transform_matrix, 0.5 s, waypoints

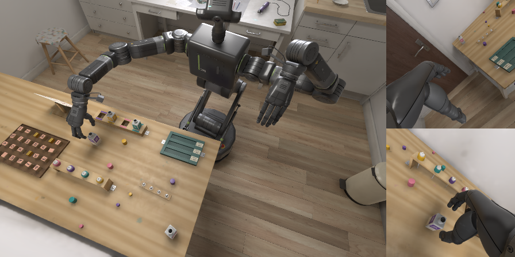R 705 -328 121, -1 0 -100, 99 16 -1, 58, tips 15 10 125, 24 83 126, 7 83 126, -10 41 65, -22 40 59. L 350 352 335, 0 0 -100, -100 0 0, 96, tips 15 12 123, 21 -106 124, 4 -106 125, -13 -107 122, -28 -104 102. Base. Camera 889 334 901, -48 -26 -84, -51 86 2
right matrix: -0.159 0.987 -0.008 0.705 0.987 0.159 0.003 -0.328 0.004 -0.007 -1.000 0.121; gripper: 0.058; thumb: 0.015 0.010 0.125; index: 0.024 0.083 0.126; middle: 0.007 0.083 0.126; ring: -0.010 0.041 0.065; little: -0.022 0.040 0.059
left matrix: 0.000 -1.000 0.001 0.350 -1.000 0.000 -0.001 0.352 0.001 -0.001 -1.000 0.335; gripper: 0.096; thumb: 0.015 0.012 0.123; index: 0.021 -0.106 0.124; middle: 0.004 -0.106 0.125; ring: -0.013 -0.107 0.122; little: -0.028 -0.104 0.102
base: 0.000 0.000 0.000

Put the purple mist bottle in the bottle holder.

right matrix: -0.156 0.988 0.000 0.709 0.988 0.156 -0.001 -0.330 -0.001 0.000 -1.000 0.112; index: 0.024 0.084 0.126; ring: -0.010 0.040 0.066; little: -0.021 0.040 0.059
left matrix: 0.000 -1.000 0.002 0.349 -1.000 0.000 0.000 0.351 0.000 -0.002 -1.000 0.336
